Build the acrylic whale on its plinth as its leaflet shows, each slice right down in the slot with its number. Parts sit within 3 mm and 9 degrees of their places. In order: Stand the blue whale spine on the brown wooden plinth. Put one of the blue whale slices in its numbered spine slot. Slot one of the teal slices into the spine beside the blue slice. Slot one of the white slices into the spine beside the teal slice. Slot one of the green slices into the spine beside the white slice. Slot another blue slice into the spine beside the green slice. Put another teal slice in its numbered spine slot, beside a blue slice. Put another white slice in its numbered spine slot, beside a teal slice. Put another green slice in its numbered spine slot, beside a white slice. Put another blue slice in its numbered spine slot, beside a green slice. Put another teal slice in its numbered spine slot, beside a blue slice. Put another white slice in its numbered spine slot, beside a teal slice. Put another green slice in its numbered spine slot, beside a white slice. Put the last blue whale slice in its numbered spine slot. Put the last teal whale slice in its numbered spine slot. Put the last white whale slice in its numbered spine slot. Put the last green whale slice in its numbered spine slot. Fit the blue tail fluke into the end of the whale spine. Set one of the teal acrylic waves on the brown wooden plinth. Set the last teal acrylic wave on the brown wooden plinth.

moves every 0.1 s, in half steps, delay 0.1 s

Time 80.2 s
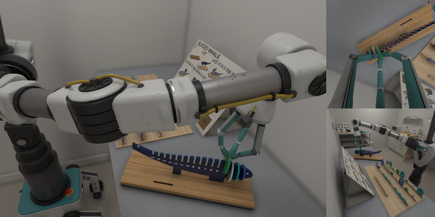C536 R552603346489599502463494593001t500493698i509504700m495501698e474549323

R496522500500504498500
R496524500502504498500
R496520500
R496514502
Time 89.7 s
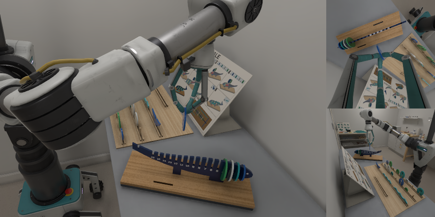C536 R526582365494600502454496588001t500494698i508505700m495501698e463540313

R611506402498524502500
R603512409498516500500
R585520425498510498500
R565526443i483488492m515494494
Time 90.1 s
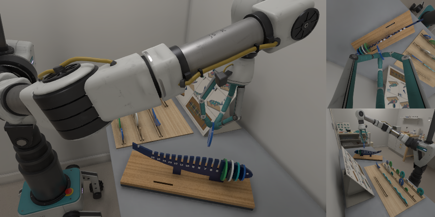C536 R542584351493600503463495593001t500494698i508505700m495501698e468541319

R538526467
R520520482
R506512494
hold
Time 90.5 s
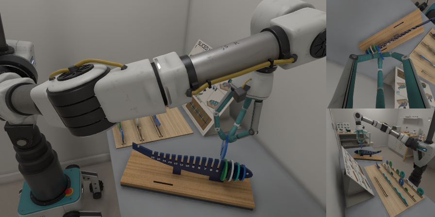C536 R548587346494600502464496593001t500493698i508505700m495501698e470542320

hold
hold
Ri484488492m515495494
hold
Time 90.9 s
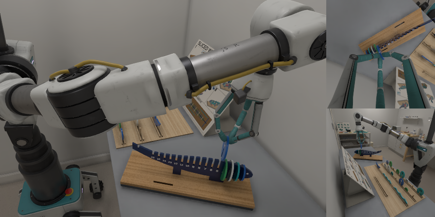C536 R548588346494600502464496593001t500493698i508505700m495501698e470543320

R496498502
R496504504500494502500
R498514504500492504500
R498526506500492504500
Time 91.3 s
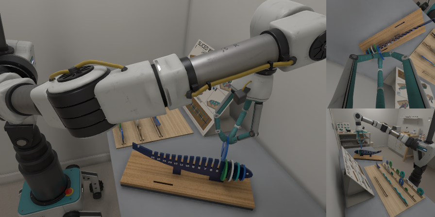C536 R548589346493600502463496593001t500494698i508505700m495501698e470543320

R498538504
R496546502
R496550502
R496552502e500520488
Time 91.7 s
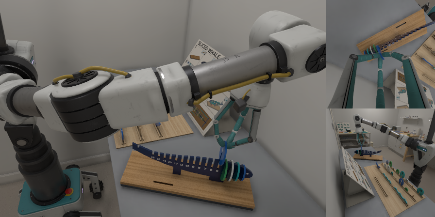C536 R548596347492600501461496592001t500494698i508505700m495501698e470546319

R496550502i484487492m516496494
R496550502
R496546500
R496538500
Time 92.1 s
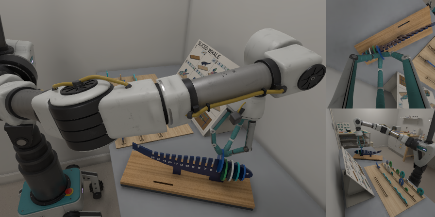C536 R548603347492600501461496592001t500493698i509504700m496501698e470548317

R496526502i482490492m514493494
hold
hold
R498500502
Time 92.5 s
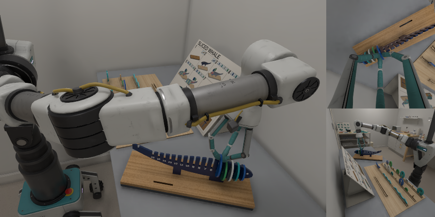C536 R548607347492600502461495592001t500493698i508505700m495501698e470550316

hold
hold
hold
Rt500505498i491494496m507497497
R496494502t500499500i500499500m500500501
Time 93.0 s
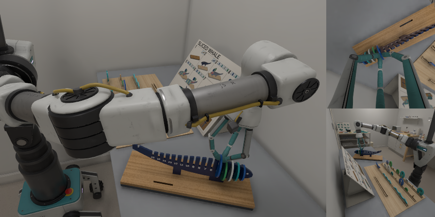C536 R548607347492600502461495592001t500493698i508505700m495501698e470550316

R496490502i501500500m499500500
R496484502t500499500i501501500m499501500
R496482502t500498500i501501500m498501500
R496484502t500498500i502501500m498502500
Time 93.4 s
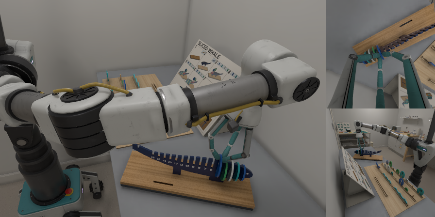C536 R548606347492600502461495592005t500491699i511506700m493501699e470549316

R496488502t500496500i503502499m495504500
Rt500496500m495505500
Rt500496501m496504501
hold
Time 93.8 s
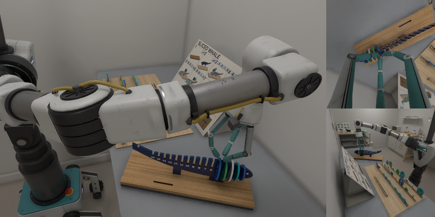C536 R548605347492600502461495592015t500487699i513508699m488506699e470549316

hold
R496484502t500494500i505503500m494504500
R492470506t500488500i510506500m490506500
R478460522500498498500t500487500i511506500m488507500
R459460543
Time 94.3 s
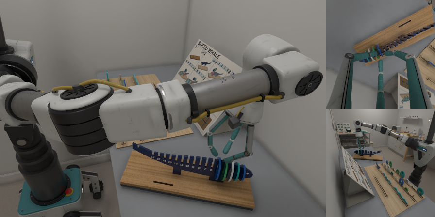C536 R548604347492600502461495592029t500479699i518511699m482510700e470548317

R435468569500496498500
R415476591500494500500
R403484605500492500500
R396490611500490500500
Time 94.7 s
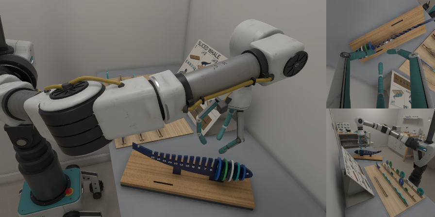C536 R541599355493600501459496591046t500471700i525515699m474515700e467547314

R394494613500488498500e490496490
R392496615500486498500e494494496
R392496615502484498500e498488504
R392496615502484500500
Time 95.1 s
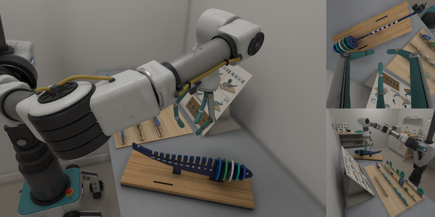C536 R524598374495600500453497588046t500471700i526515699m474515700e465545312

R392496615502484500500
R392498615502484500500
R392498615502484498500
R392498613502484498500e517478540
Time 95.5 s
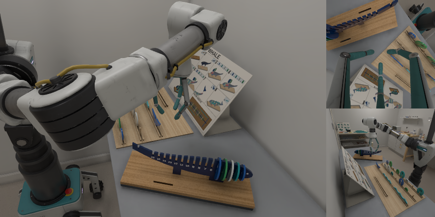C536 R508598391496600500446497584046t500471700i526515699m474515700e467543316

R392498613502486498500e517472546
R392496613500486498500
R392498615500486498500
R394498615500484498500
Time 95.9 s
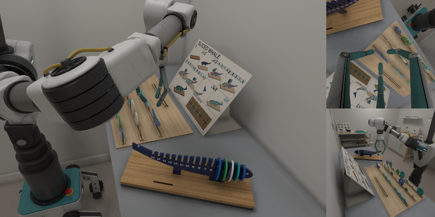C536 R494598405497600500440498580046t500471700i526515699m474515700e469539322

R394498615502484500500
R394498615502484500500
R392498613502484500500e517464594
R392498615500484498500
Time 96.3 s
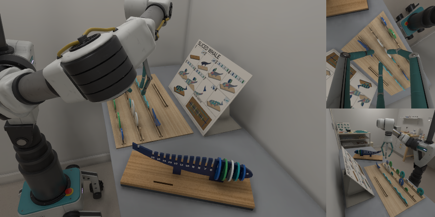C536 R477598425498600500433499574046t500471700i526515699m474515700e474532339

R392498615500486498500
R392500613500486498500
R394512611502488498500
R399526607
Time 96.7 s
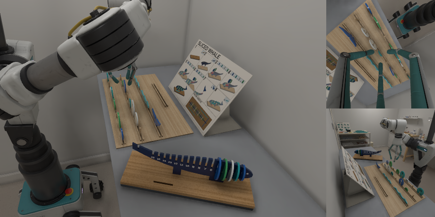C536 R462598442500600499428500569046t500471700i526515699m474515700e475526357

R413546593502494500500
R429564577
R451570551
R468568532
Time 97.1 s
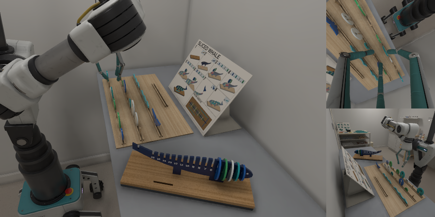C536 R449605456500600499425500567046t500471700i526515699m474515700e475526373

R482550516
R490534506
R496518502
hold
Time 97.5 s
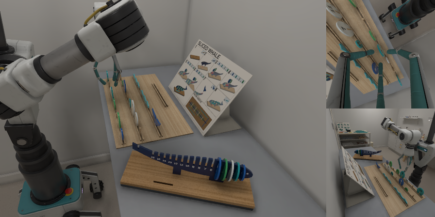C536 R446612458500600500425500567046t500471700i526515699m474515700e476528376

hold
hold
hold
R498508502t500503500i498499500m503498500
R498518504t500505500i496498500m505497500
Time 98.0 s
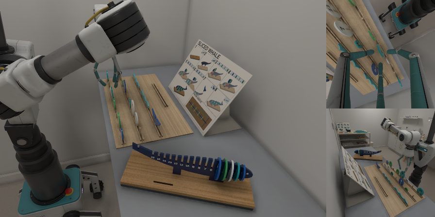C536 R446613458500600500425500567046t500471700i526515699m474515700e477528376

R498528504500498498500t500505500
R498528504t500505500i496498500m505497500
R496524502t500505500i496498500m505497500
R496516502t500505500i496498500m505497500
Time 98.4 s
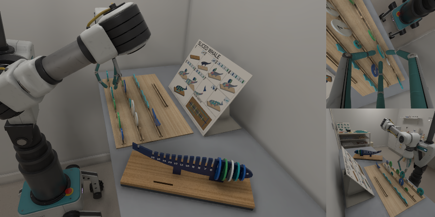C536 R446617459500600500425500566033t500478699i521512699m480511700e478530377

Rt500505500i496498500m505497500
Rt500505500i496498500m505497500
Rt500505500i496498500m505497500
Rt500505500i496498500m505497500
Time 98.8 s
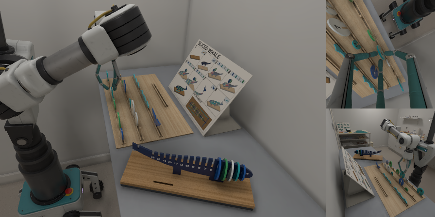C536 R446619459500600500425500566021t500483699i516510699m486508700e478530377

Rt500505500i496498500m505497500
Rt500505500i496498500m505497500
Rt500505500i497498500m505497500
Rt500505500i497498500m505497500
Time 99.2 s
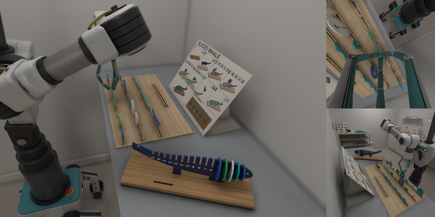C536 R446619459500600500425500566008t500490699i511507699m492504700e478530377

Rt500505500i500499500
Rt500502499i498498499m503498498
Rt500506497i491495497m509495496
Rt500511495i485491494m515491493
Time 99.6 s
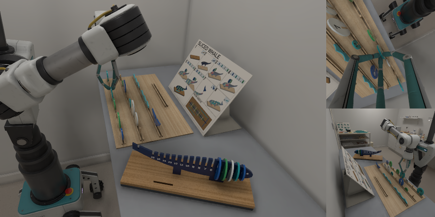C536 R446619459500600500425500566004t500494700i511506700m495503700e478530377

R498496502t500512495i483490493m517490492
R498482500
R498460500
R498428500
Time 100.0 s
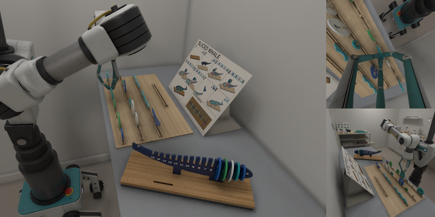C536 R446619459500600500425500566001t500495699i509505699m496502699e478530377

R498398500e478460480
R502374496e472452474
R508362488
R522364474500502500500
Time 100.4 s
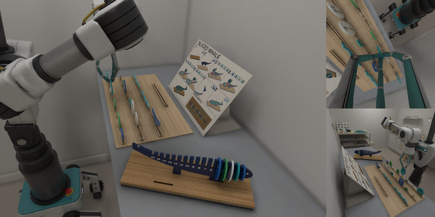C536 R447604458500600500425500566001t500495699i509505699m496502699e474523373

R537376456500504500500
R555402435500506502500
R569428417498508502500
R581456403498512502500
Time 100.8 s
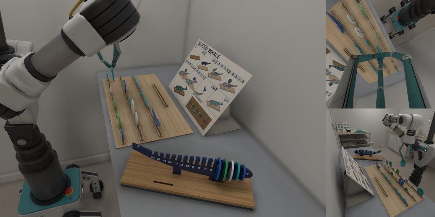C536 R453586452500600501426499567001t500495699i509505699m496502699e471520362

R591478393498514502500
R596490387500516502500
R598496385500516502500e494538384
R598498385500518502500
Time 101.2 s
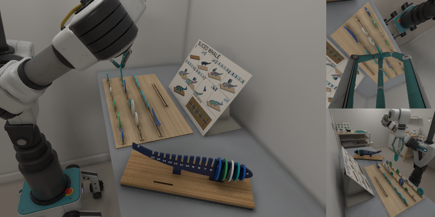C536 R465582438499600501430499572001t500495699i509505699m496502699e472523350

R596498385498518500500
R596498385498518500500
R598500385498518500500
R600500385498518502500
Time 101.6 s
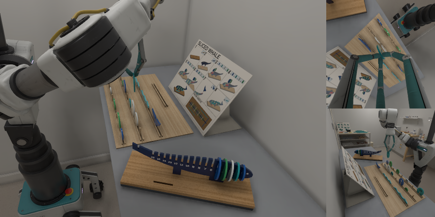C536 R482582418498600501438497579001t500495699i509505699m496502699e469531330

R598498385498518502500
R598498385498518502500e481536436
R598498385498518502500e479530442
R598498385498518500500e481524452
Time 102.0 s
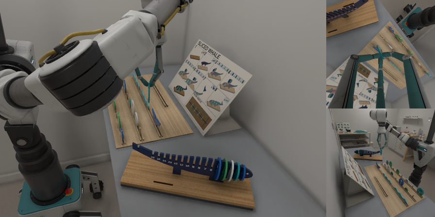C536 R495582403496600501445497583001t500495699i509505699m496502699e468535322

R598498385498516500500
R598498385498516500500
R598498385498516502500
R598498383498518502500
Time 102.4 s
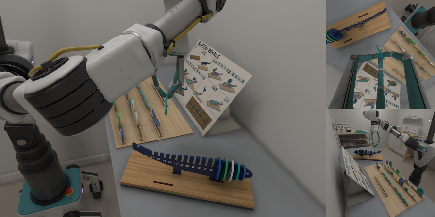C536 R510582386495600502452496588001t500495699i509505699m496502699e465539316

R598498385498516502500
R598498385498514500500
R596500385498512500500
R592506391e514502516
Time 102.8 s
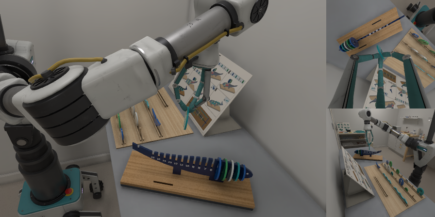C536 R527582366493600502461496592001t500495699i509505699m496502699e465541315

R585512399498506498500e514504518
R569520419e512504516
R551524439
R531524462
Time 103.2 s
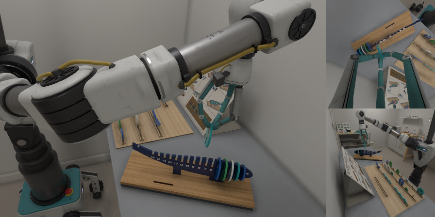C536 R540584351493600502464496593001t500495699i509505699m496502699e467542317

R514518480
R504512492
hold
hold
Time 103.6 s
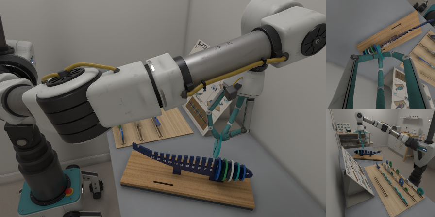C536 R544588347494600501464496593001t500495699i509505699m496502699e467543317

hold
hold
R496504504498502496500
R496512506496504494500
R496524506
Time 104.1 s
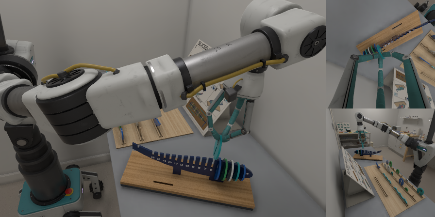C536 R544588347495600501464497593001t500495699i509505699m496502699e467543316

R496534506
R496542504
R496544502
R496542500
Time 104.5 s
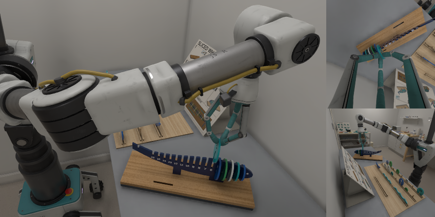C536 R544594348497600500465499594001t500495699i509505699m496502699e466545314

R496538502
R496530502
R496520502
hold
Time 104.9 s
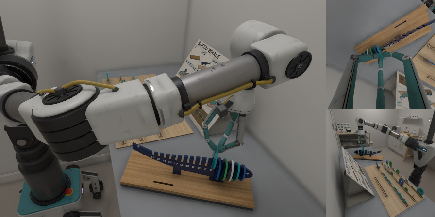C536 R544599348497600500465499594001t500495699i509505699m496502699e466548312

R496504502
hold
hold
hold
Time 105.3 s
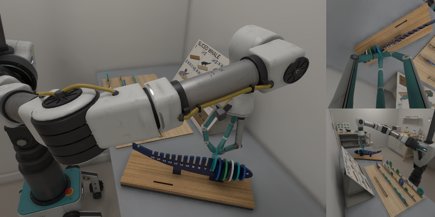C536 R544601348497600500465499594001t500495699i509505699m496502699e466548312

R498508502
R498518502
R496526500
R496528500
R496522502
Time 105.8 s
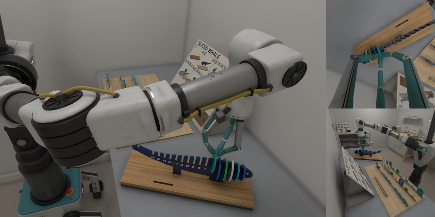C536 R544603348497600500465499594001t500495699i509505699m496502699e466549311

R496516502
hold
hold
hold
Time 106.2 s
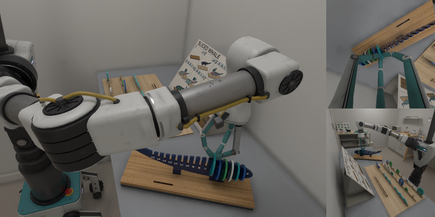C536 R544607348497600500465499594001t500495699i509505699m496502699e466551310

hold
Rt500509497i488493495m512493494
R498494502t500503499i496498498m504498498
R498490502t500499500i501500500m499500500
R498484502t500499500i501500500m499501500
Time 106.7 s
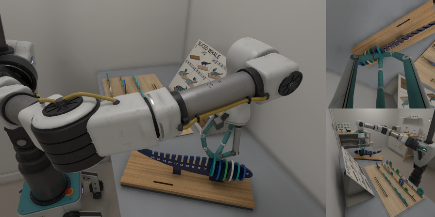C536 R544607348497600500465499594001t500495699i510506699m496502699e466551310

R496482502t500498500i501501500m499501500
R496484502t500498500i501501500m498501500
R496488502t500494500i504503500m494503500
Rt500494500i505502500m493504500
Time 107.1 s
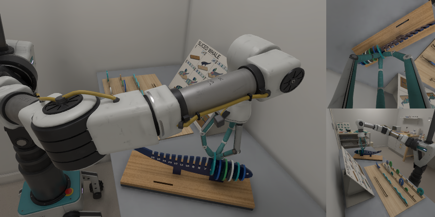C536 R544605348497600500465499594007t500492699i512507699m493504700e466550311

Rt500495500i502501500
Ri499499500
hold
hold
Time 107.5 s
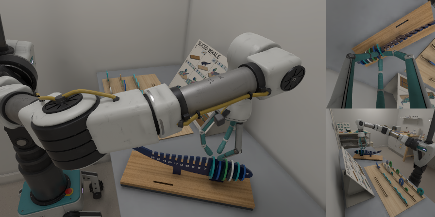C536 R544604348497600500465499594018t500485699i514508699m487507700e466550311

R496484504t500493501i504503500m495503500
R492472508t500488501i510506500m490506500
R476462528t500487500i511506500m489507500
R457460549500496500500
R433468577500492500500
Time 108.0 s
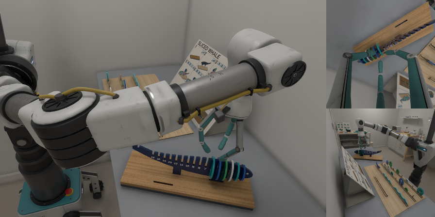C536 R542601350497600500465499594042t500472700i524514700m476514700e466548311

R417476599500488500500e490488494
R404486613500484500500
R398492619500480500500
R396494621500478500500
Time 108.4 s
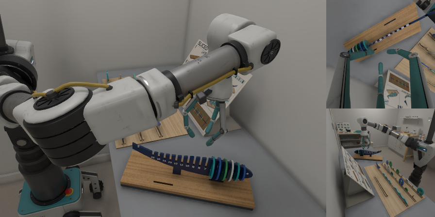C536 R531598364497600499460500591046t500471699i526514700m475515700e464546310

R396496623502476500500
R396496623502476500500
R396498623502474500500e514482528
R396498621502476500500
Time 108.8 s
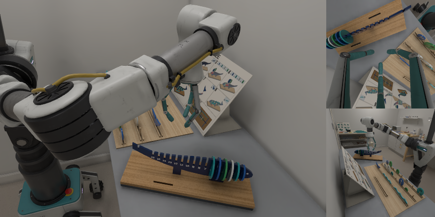C536 R518598380498600499450500587046t500471699i526514700m475515700e465545312

R396498621502476500500
R396496621502476500500
R396498623502474500500
R396498623502474500500
